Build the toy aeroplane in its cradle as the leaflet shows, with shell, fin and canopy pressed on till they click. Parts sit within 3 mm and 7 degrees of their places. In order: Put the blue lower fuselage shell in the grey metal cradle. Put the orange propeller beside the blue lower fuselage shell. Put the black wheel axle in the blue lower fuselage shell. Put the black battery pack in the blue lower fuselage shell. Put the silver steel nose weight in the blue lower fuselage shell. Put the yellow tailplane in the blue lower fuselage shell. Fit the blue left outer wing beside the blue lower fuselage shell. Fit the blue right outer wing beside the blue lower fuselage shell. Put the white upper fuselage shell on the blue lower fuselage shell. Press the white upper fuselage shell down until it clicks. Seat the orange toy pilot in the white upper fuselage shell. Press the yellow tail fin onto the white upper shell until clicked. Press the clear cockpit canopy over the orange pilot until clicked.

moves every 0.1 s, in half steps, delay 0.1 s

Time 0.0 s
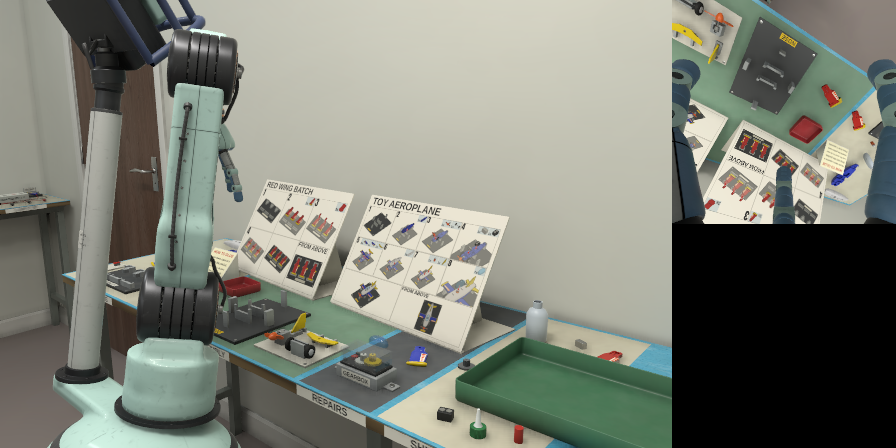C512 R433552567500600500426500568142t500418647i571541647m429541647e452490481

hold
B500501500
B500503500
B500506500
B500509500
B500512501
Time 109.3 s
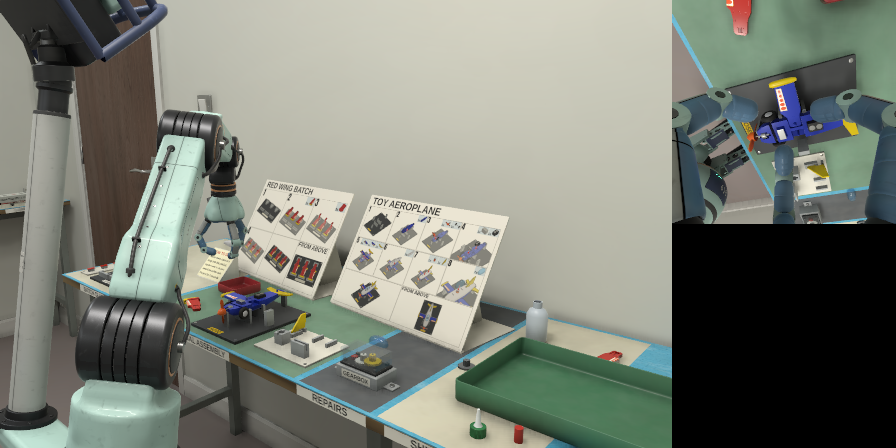C512 R429596596498600503600502504048t500468632i527516632m472516632e438520508

B503519500
B504522500
B504523500
B505525500
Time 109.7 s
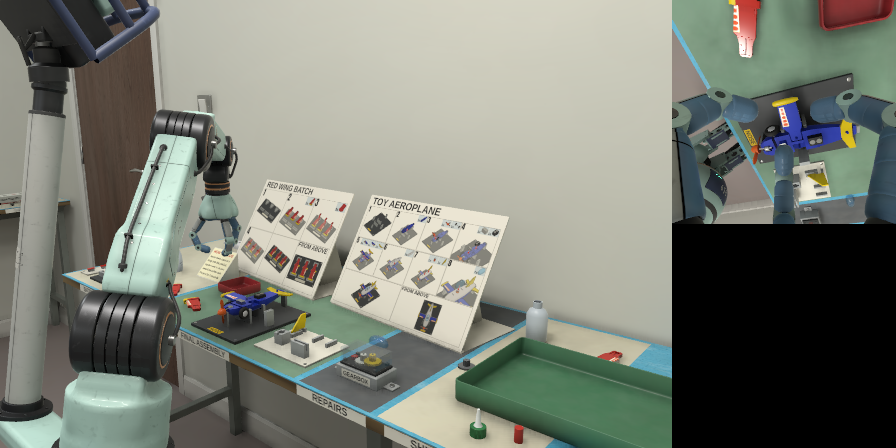C512 R424596603498600503600502504048t500468632i527516632m472516632e432520515

B505527500
B505530500
B506531500
B506532500
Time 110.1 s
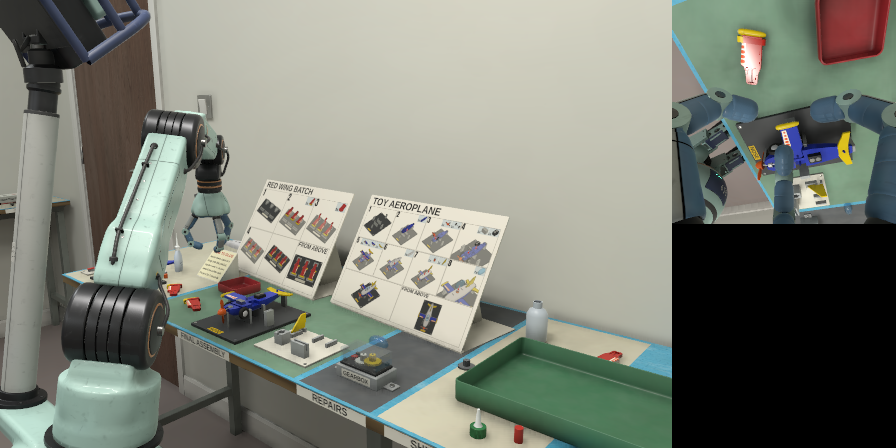C512 R417596612498600503600502504048t500468632i527516632m472516632e425520524

B506534500
B506535500
B507536500
B507538500
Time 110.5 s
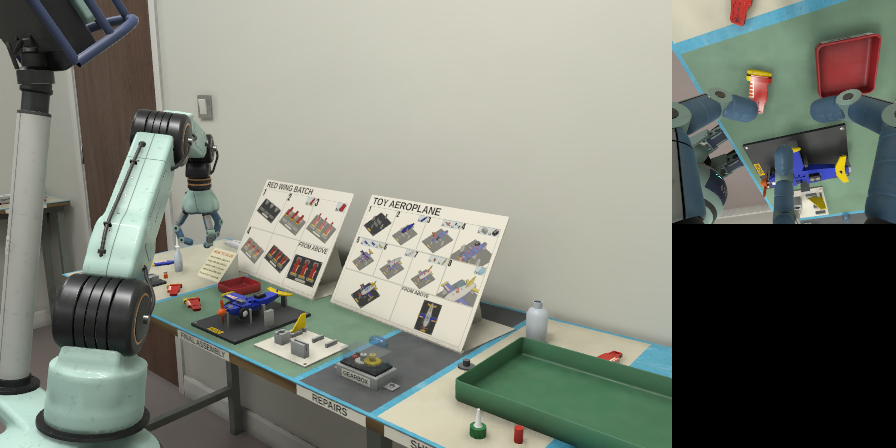C512 R408596624498600503600502504048t500468632i527516632m472516632e416520536

B507539500
B507538500
B507539500
B507539500
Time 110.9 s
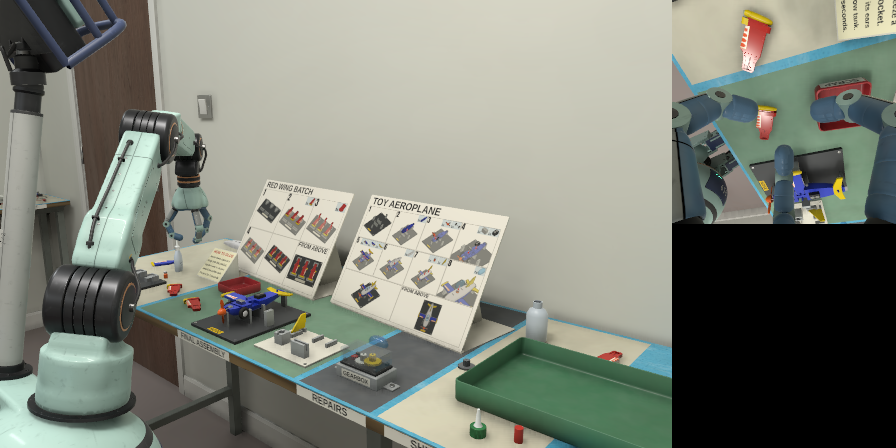C512 R396596639498600503600502504048t500468632i527516632m472516632e403520553

B507539500
B508540500
B508540500
B507540499
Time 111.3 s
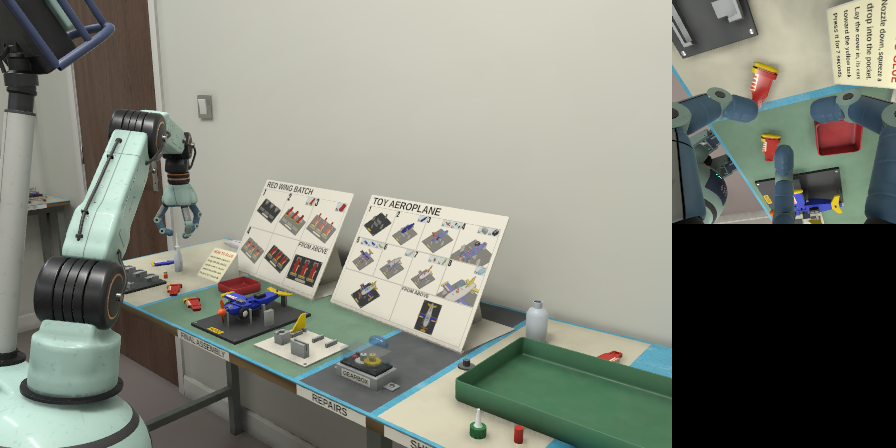C512 R387596652498600503600502504048t500468632i527516632m472516632e395520564

B507539499
B507538500
B507538501
B507537500
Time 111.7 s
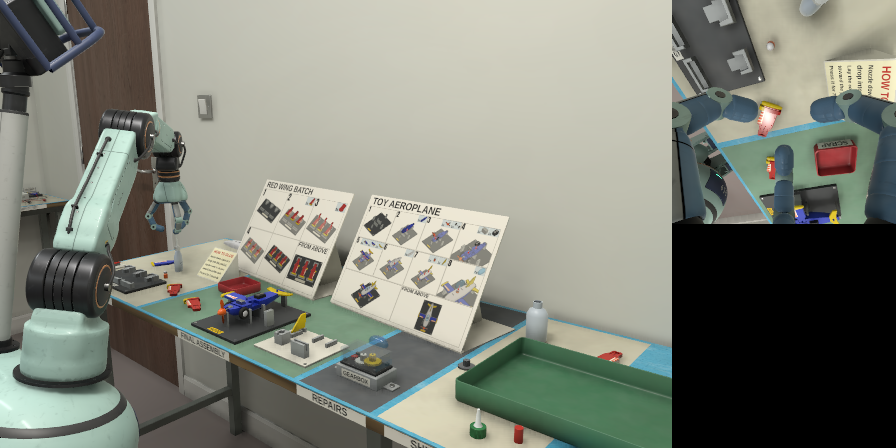C512 R376596666498600503600502504048t500468632i527516632m472516632e384520577

B506536500
B506535500
B506533500
B506532500
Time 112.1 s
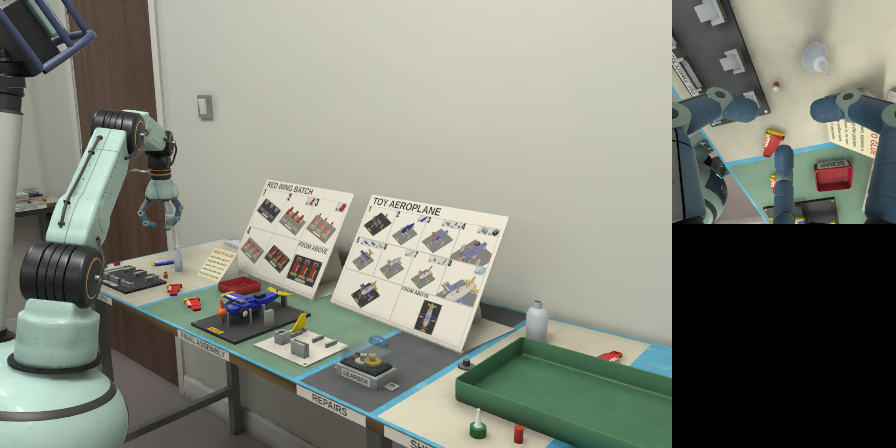C512 R366596678498600503600502504048t500468632i527516632m472516632e374520590

B506531500
B505529500
B505527500
B505525500
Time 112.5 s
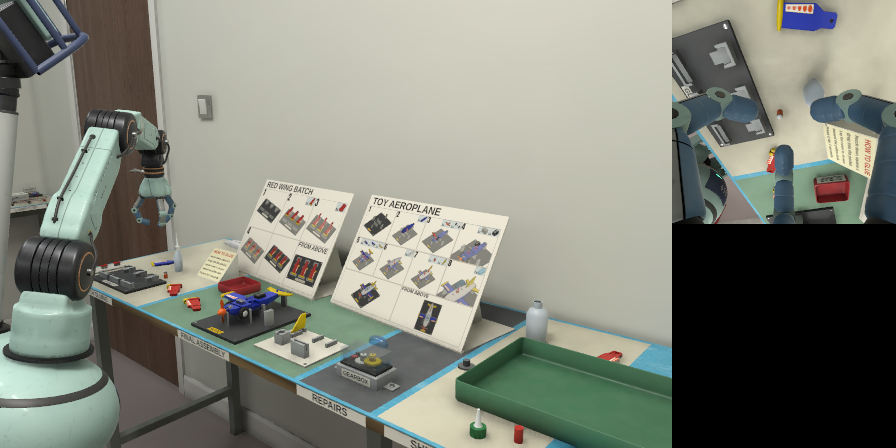C512 R358596689498600503600502504048t500468632i527516632m472516632e366520601

B504523500
B504520500
B503518500
B503516500
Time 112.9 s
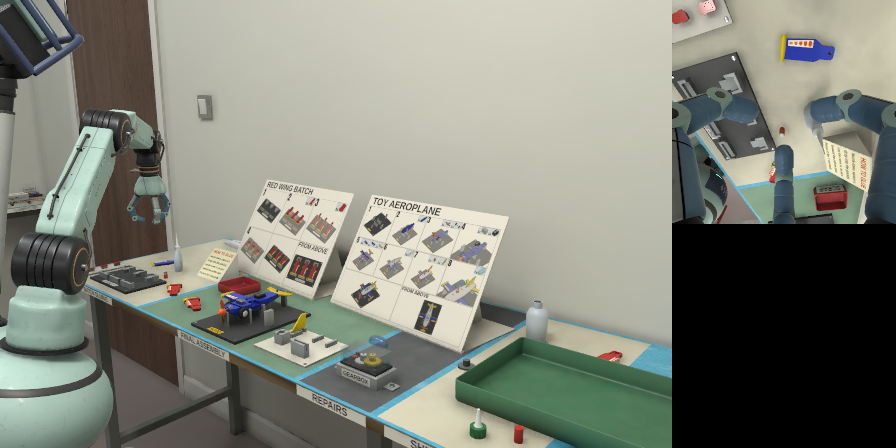C512 R351596698498600503600502504048t500468632i527516632m472516632e360520609

B503514500
B502512500
B501510500
B501507500
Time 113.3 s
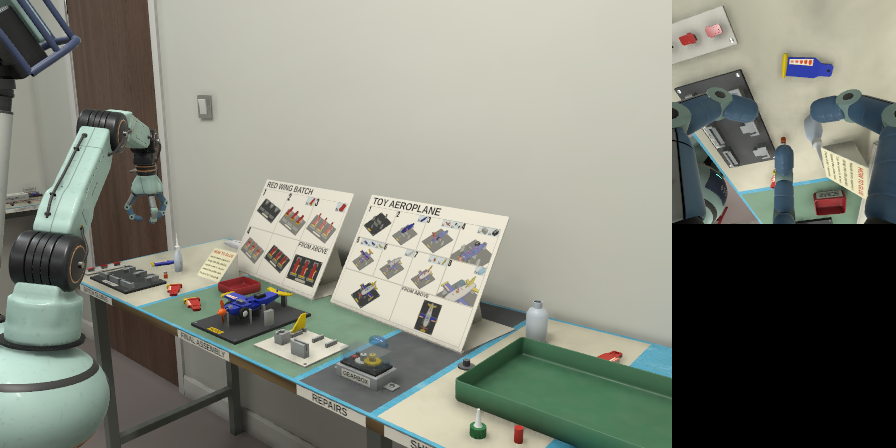C512 R348596703498600503600502504048t500468632i527516632m472516632e356520614

B501504500
hold
hold
hold
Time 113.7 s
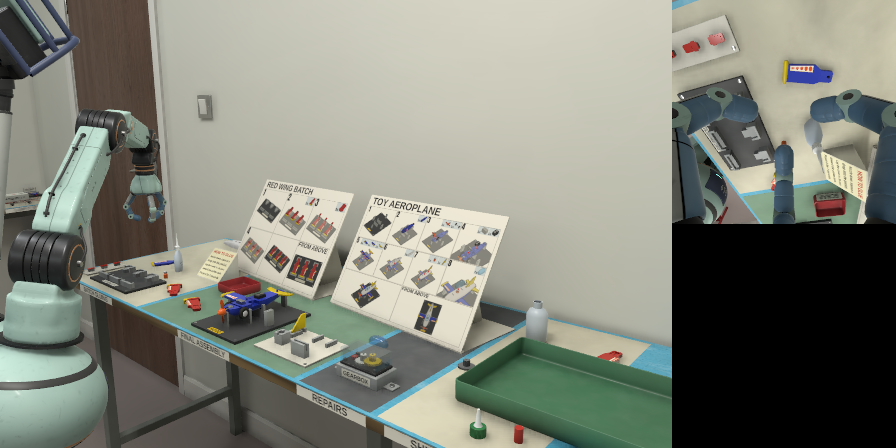C512 R346596704498600503600502504048t500468632i527516632m472516632e354520616

hold
hold
R502522502500490500500
R506546504498480498500
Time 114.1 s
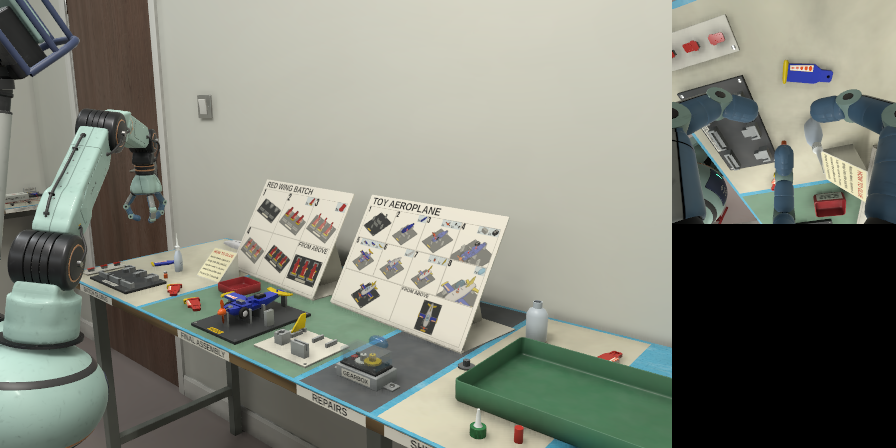C512 R346596704498600503600502505048t500468632i527516632m472516632e355520616

R510572506498470498500
R512584509498462498500
R512588509498456496500
R510584506498456496500
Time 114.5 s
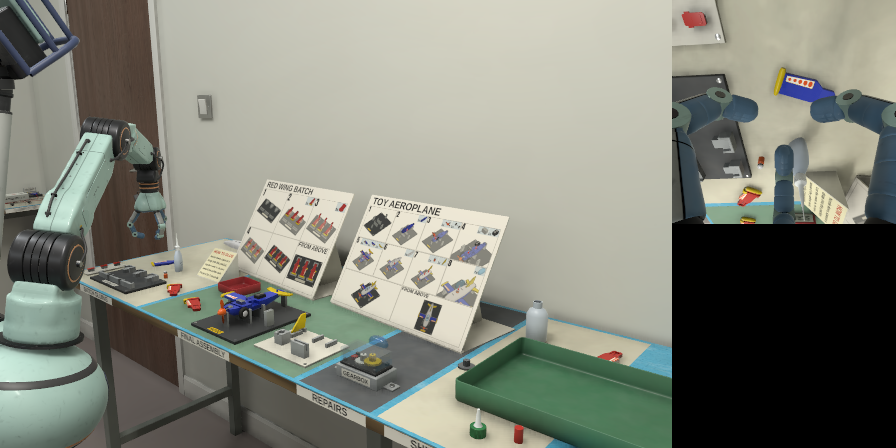C512 R348612706499600501595501530048t500468632i527516632m472516632e355525620

R508566504498472498500
R504544504
R502524502
hold
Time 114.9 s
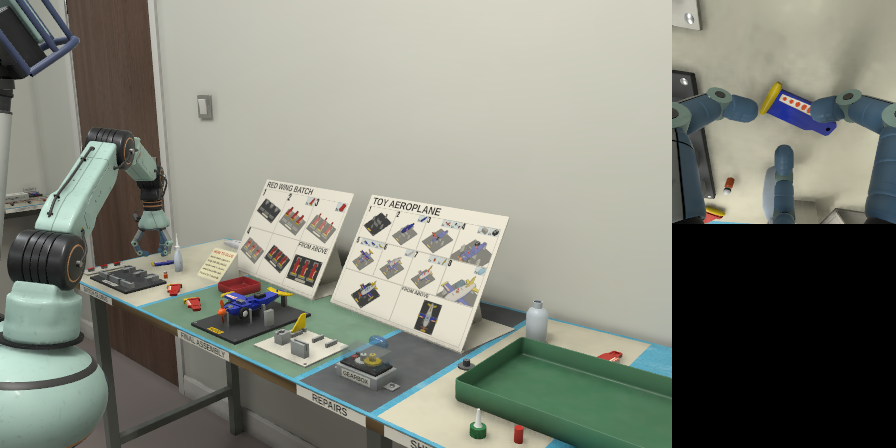C512 R350625707500600499589500546048t500468632i527516632m472516632e355531625

hold
hold
R500514500502500500500
R502530498502498500500
R502534498
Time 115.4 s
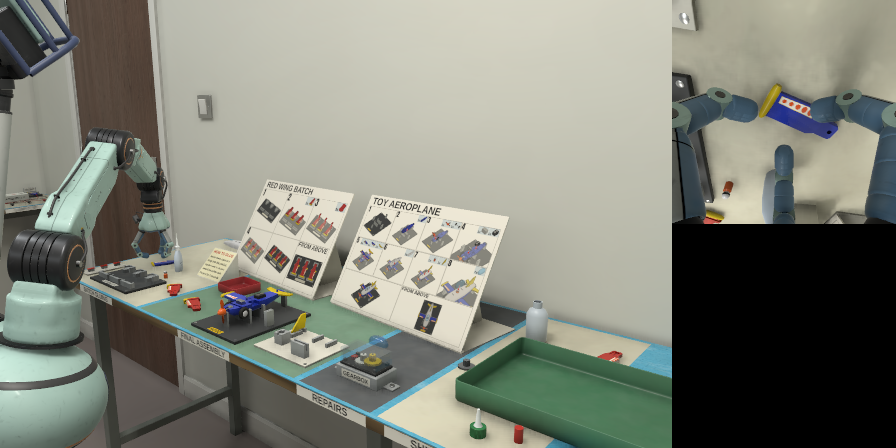C512 R350627706500600500589500545048t500468632i527516632m472516632e355532625

R500530500
R500516500
hold
hold
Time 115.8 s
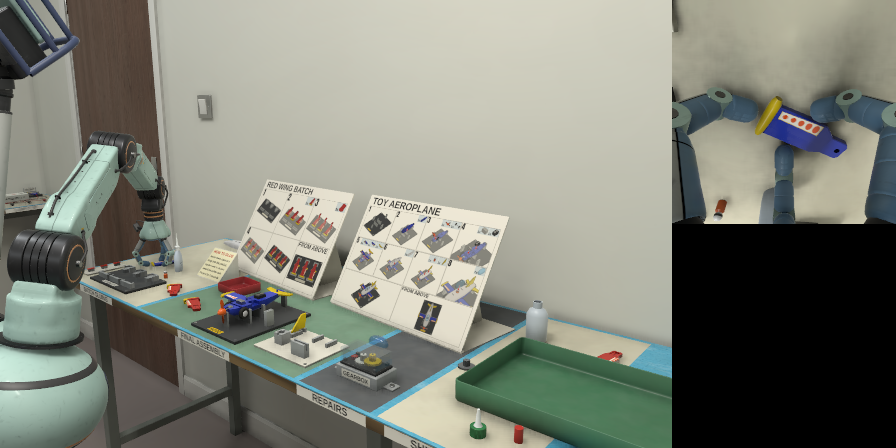C512 R350633706500600500589500546048t500468632i527516632m472516632e356534627

Rt500504500i496497500m504497500
hold
hold
Rt500506500i496498500m504498500
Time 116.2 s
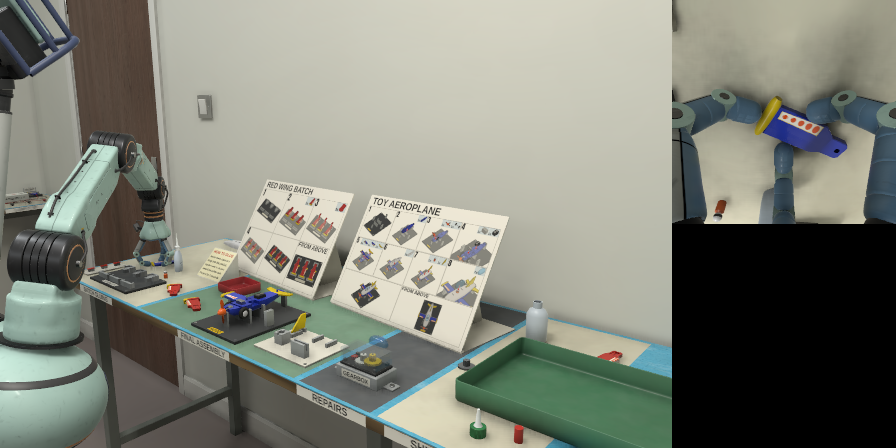C512 R350633706500600500589500546041t500472632i524514632m475514632e356534626

Ri496498500m504498500
Rt500505500i496498500m504498500
Rt500499500i499500500m501500500
Rt500500499i497498498m503498498
R500500500t500501498i495497497m505497497
R500492500m505498497
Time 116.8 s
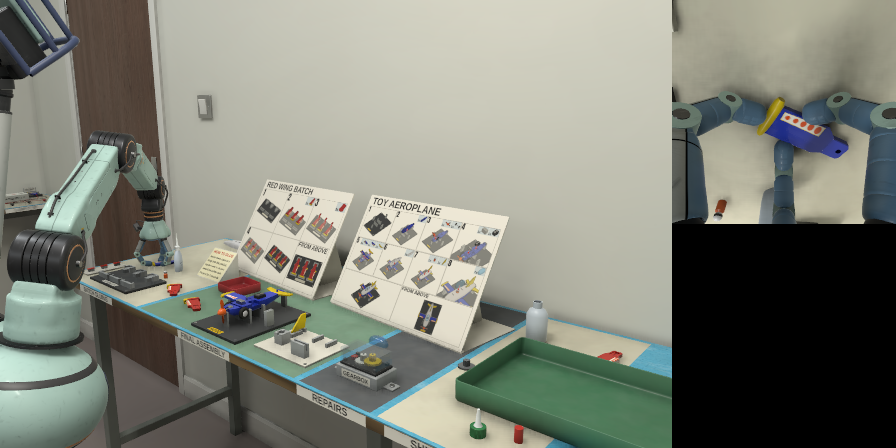C512 R350633706500600501589500546035t500475633i522512633m478513633e356534626

R500482500i495498498
R500476500i495499498
R500472500
R500474500
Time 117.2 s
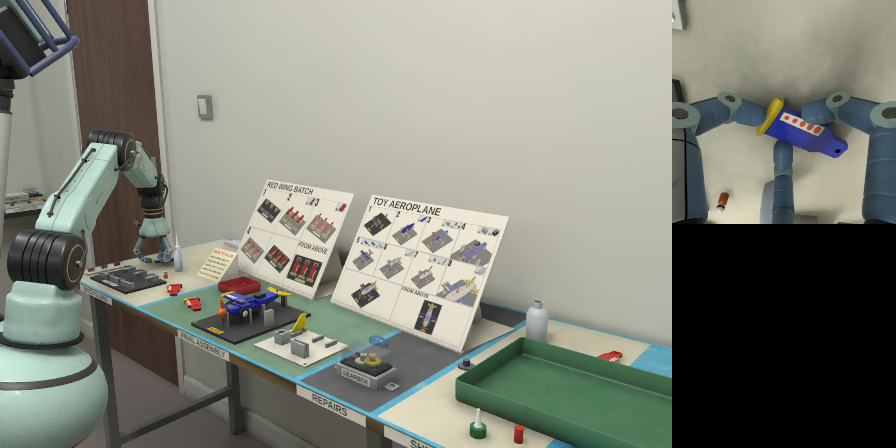C512 R350629706500600501589500546034t500475632i522512633m478512632e356532626

R500478500
R500486500
hold
hold
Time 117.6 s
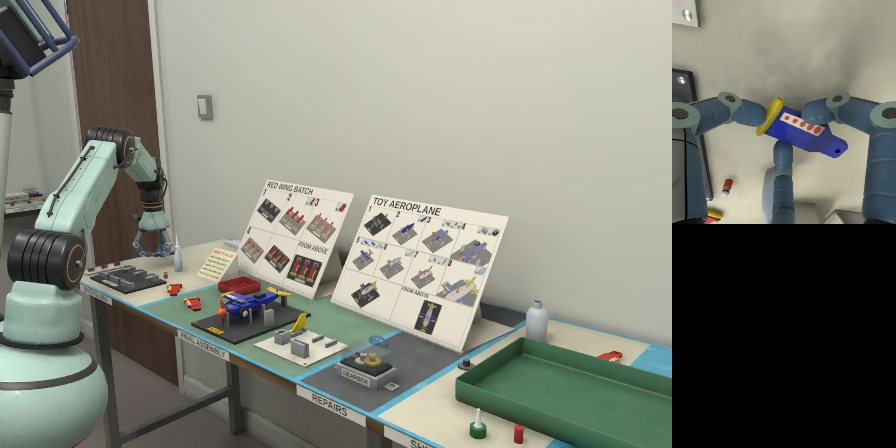C512 R350625706500600501589500546034t500475632i522512633m478512632e356531624

hold
R500478500
R500454500t500501500i495499497
R500430498
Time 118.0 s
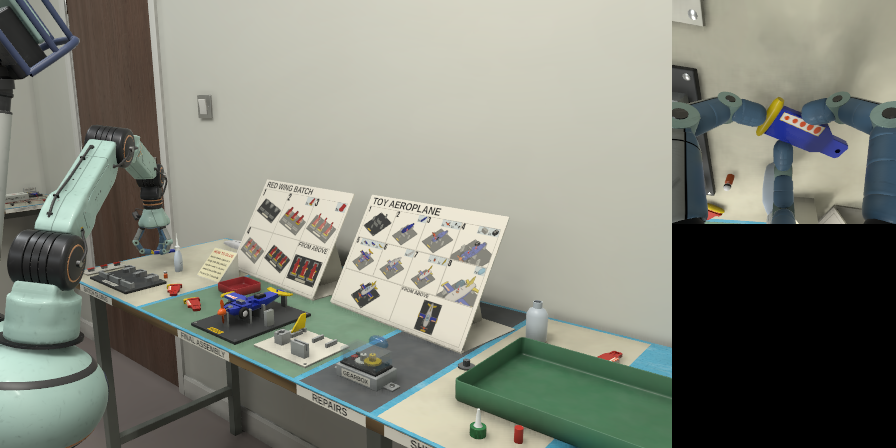C512 R350621706500600501589500546034t500475632i522512633m478512632e356530624

R502414494
R517412477500494500500
R534428455500488500500
R551458434498474500500
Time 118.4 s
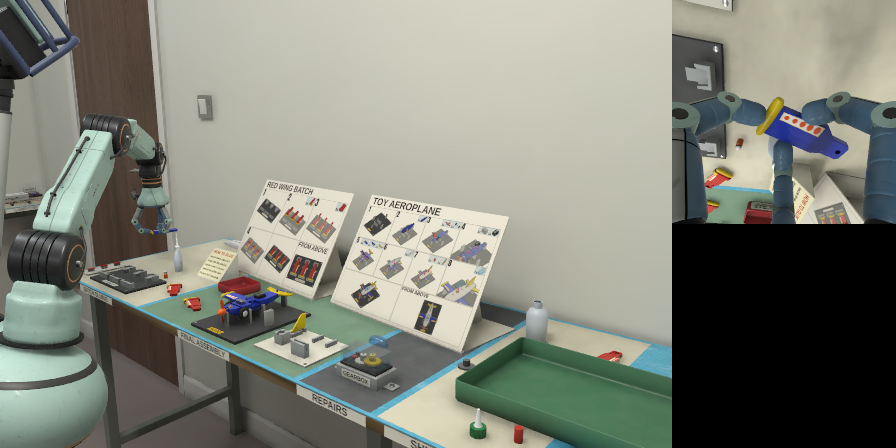C512 R353604703500600501587499549034t500475632i522512632m478512632e356523618

R561484423498464500500
R566496415500462500500
R568498413500462500500
R568500411498464500500
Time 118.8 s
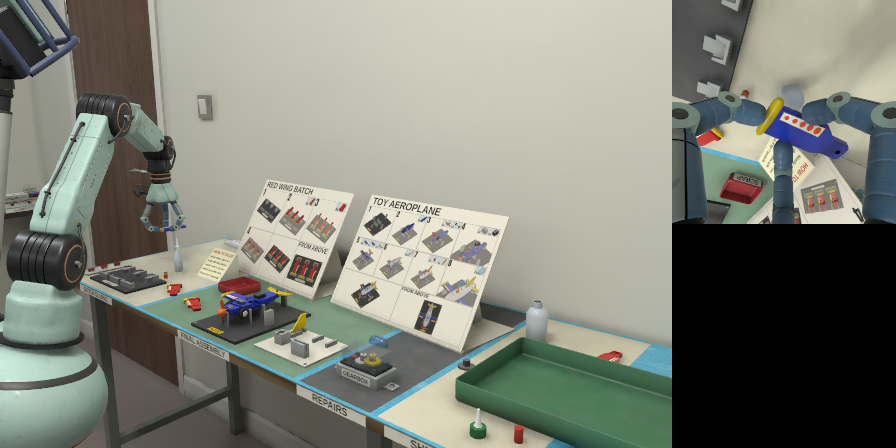C512 R366600686500600502572499570034t500475632i522512632m478512632e362510604

R566500415498466498500
R568500415500464498500
R568500413498464500500
R568500413498466500500
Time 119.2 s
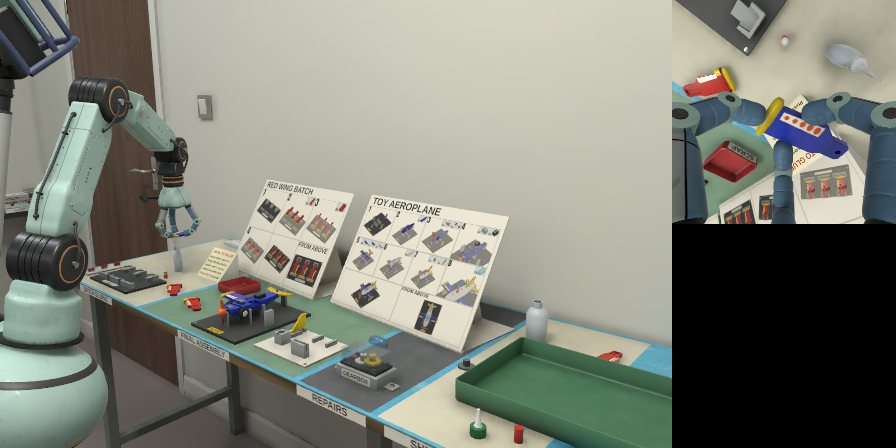C512 R383600664499600502547499588034t500475632i522512632m478512632e367500586

R568500413498464498500
R568500413498464498500
R568500413498464498500
R568500415500466500500
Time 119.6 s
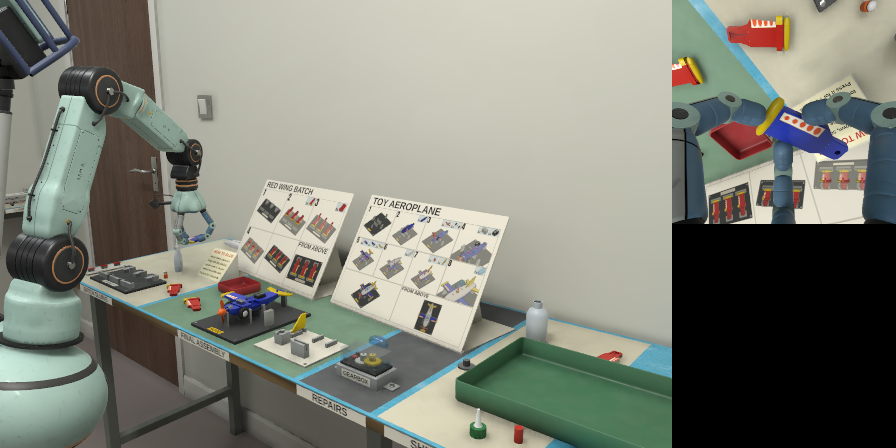C512 R396600647499600502525499597034t500475632i522512632m478512632e367496577

R568500415500466500500
R568500415498464498500
R568500415498464498500
R570500413498464498500
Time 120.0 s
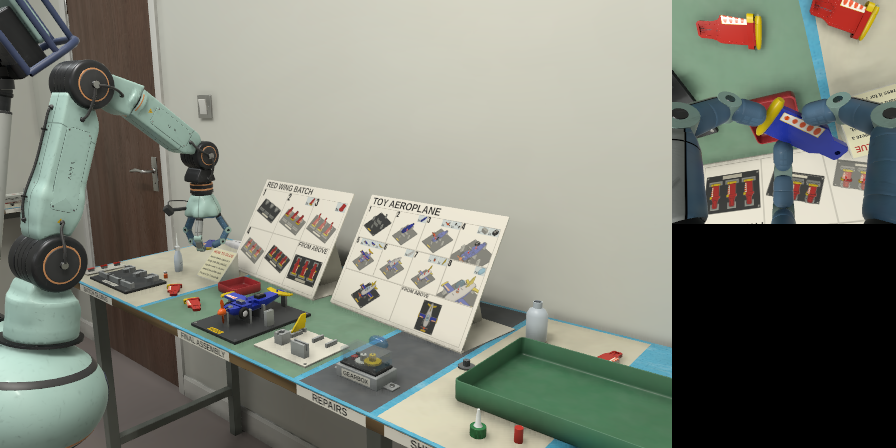C512 R411600629499600502498498600034t500475632i522512632m478512632e366493568

R572498411498464498500
R570498413498464498500
R570500413498464498500m505499498
R570500413498466498500
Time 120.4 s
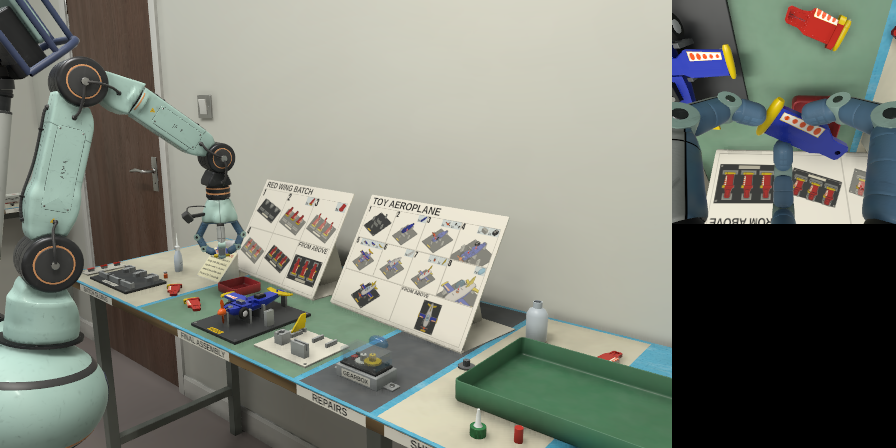C512 R428600607499600502468498595034t500475632i522512632m478512632e366493564

R570500413498466500500
R570500413498464500500
R572500413498464498500
R572500413498464498500
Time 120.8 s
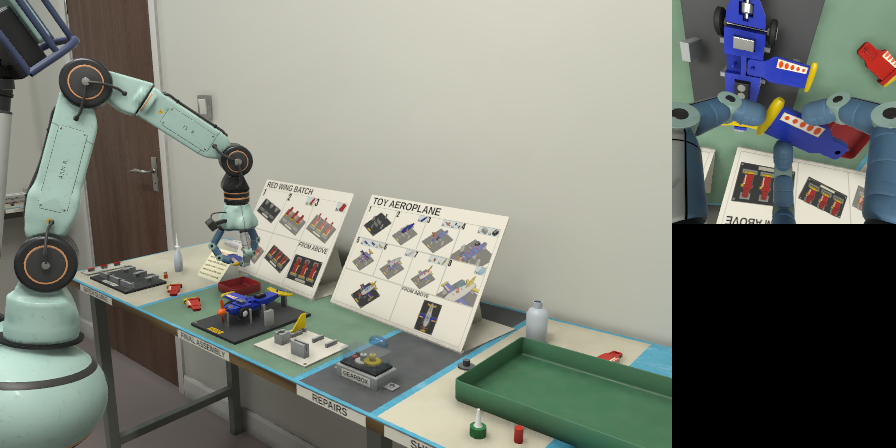C512 R441600590498600502447497585034t500475632i522512632m478512632e370493564

R568504415498464498500
R561516427498468498500
R551532438498474500500
R534554461498484500500
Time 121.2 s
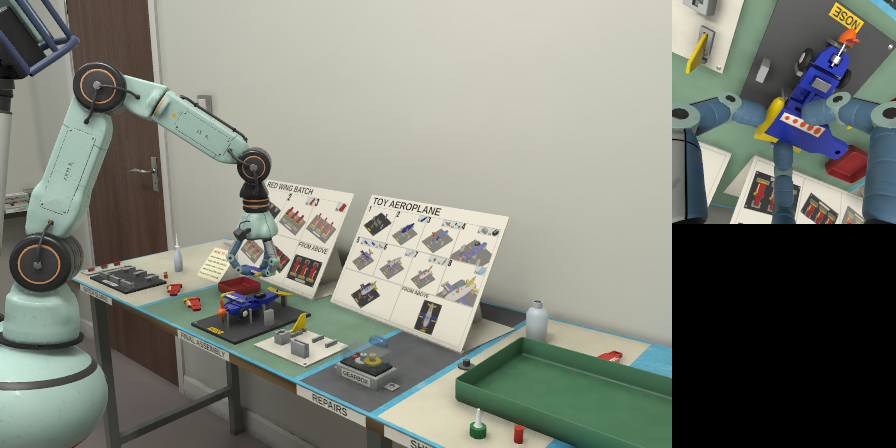C512 R455602573498600502428497569034t500475632i522512632m478512632e380496563

R517570483
R506564496498500498500i495499498
R502546500
R500524500
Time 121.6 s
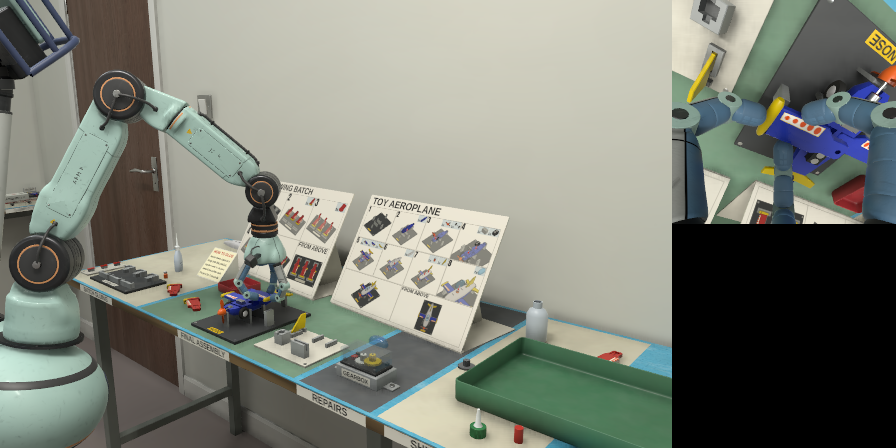C512 R458616569498600501424498565034t500475632i522512632m478512632e389500564

hold
hold
hold
R504500504500500496500
R508500506500500494500
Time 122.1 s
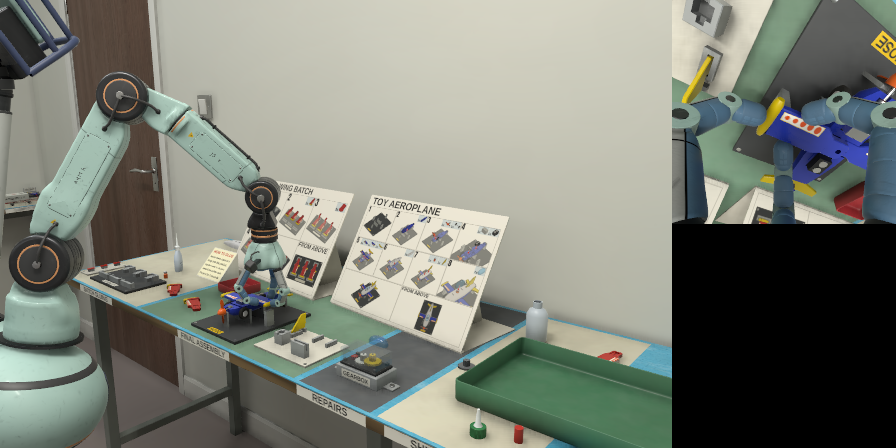C512 R458617569498600500424498566034t500475632i522512632m478512632e391501564

R506500504
hold
hold
hold
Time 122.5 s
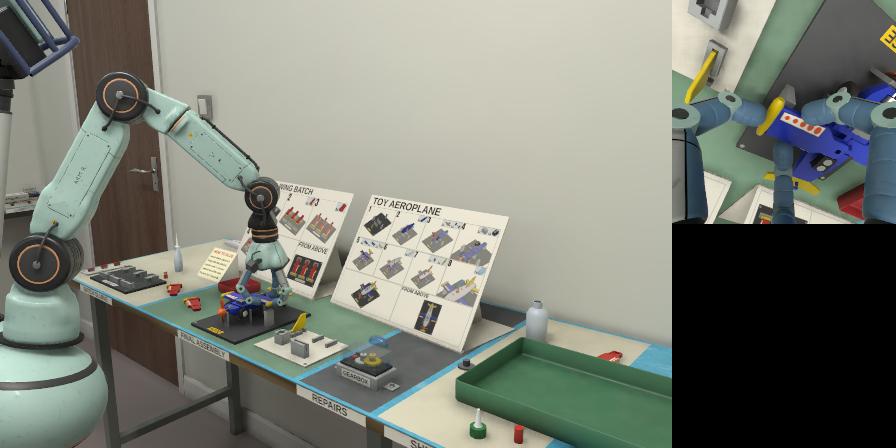C512 R460617570501600501424500566034t500475632i522512632m478512632e390501564

R500504500
R500508500
R500510500
R500512500
R500514500
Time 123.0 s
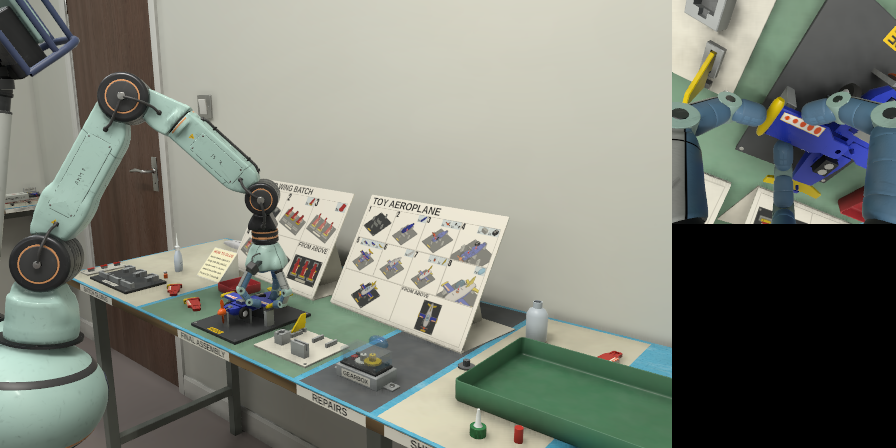C512 R460619570501600501424500566034t500475632i522512632m478512632e391501564

R500514500
R500508500
R500504500
hold
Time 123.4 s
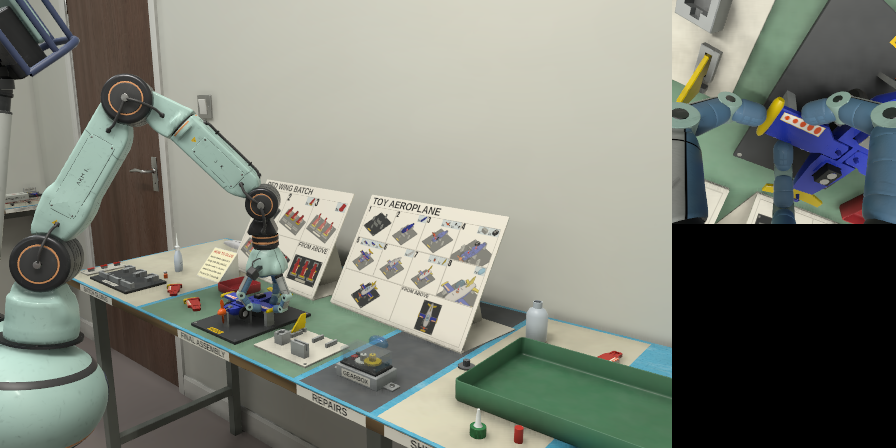C512 R460621570501600501424500565034t500475632i522512632m478512632e393502564

hold
Ri496499499m504499498
Rt500501500i499500499m501500499
Rt500499500i501501500m499501500
Rt500496500i503502500m497502500
Rt500494500i505503500m495503500
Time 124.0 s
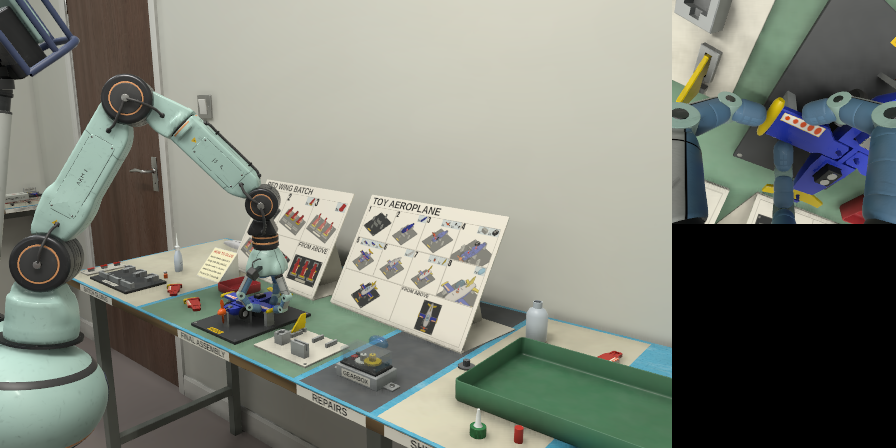C512 R460622570501600501424500566035t500475632i522512632m477513632e393502564

Rt500494500
Ri503502500
hold
Ri501501501
hold
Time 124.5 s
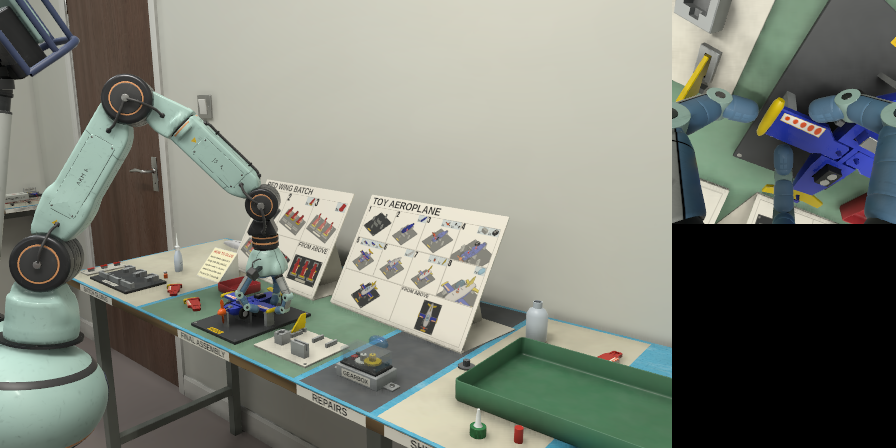C512 R460622570501600501424500566047t500468632i528516632m472515632e393502564

hold
R500480500500498502500
R500458500500502502500
R498444500500520500500
R498440500500536500500
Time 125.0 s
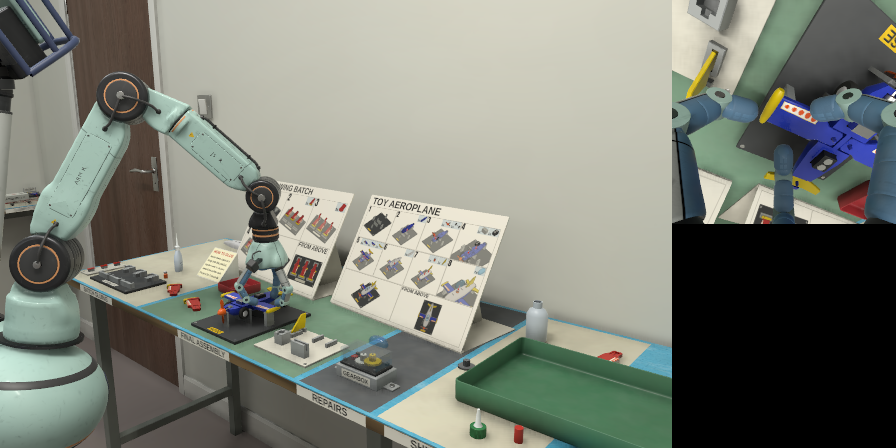C512 R460616570500600501426500567048t500468632i528516633m472515632e391501564

R500438500500546500500
R500440500500548500500
R500452500500540500500
R500466500500528502500
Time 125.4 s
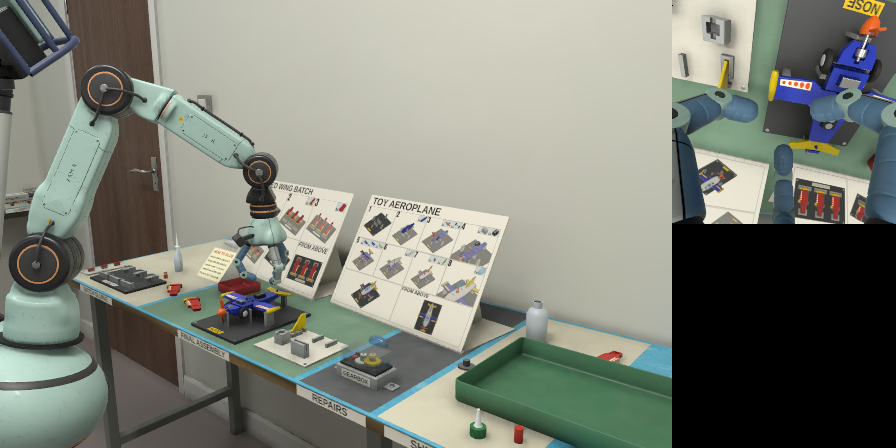C512 R460602570501600500453500588048t500468632i528516633m472515632e384497563

R500482500500514502500
hold
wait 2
B500501500
B501504500
